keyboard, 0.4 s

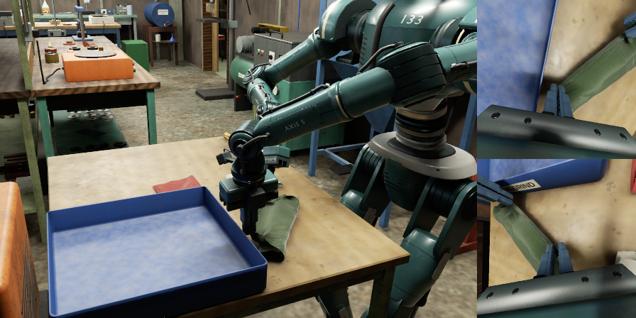R 68 479 962, -12 85 -51, -63 33 70, 10. L 30 473 798, 3 99 14, 91 -9 40, 2. Base. Camera 518, 1 37 93, 100 -2 0

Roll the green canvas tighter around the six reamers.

R> d3 f10 s1 k1 e3 l2 x2 L> d3 f12 k1 q4 l1
